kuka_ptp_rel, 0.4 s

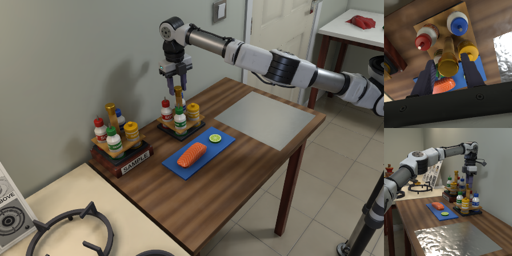R joints -46 111 100 41 -111 -99 -158, 850 283 176, 0 1 -100, -28 -96 0, 42. Torso joints 585. Base. Camera 207 989 735, 50 -61 -62, -79 -61 -5

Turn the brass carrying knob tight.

PTP_REL {A1 0.15, A2 -0.08, A3 0.02, A4 -0.39, A5 0.00, A6 -0.30, A7 0.19}
GRIP(21.5)
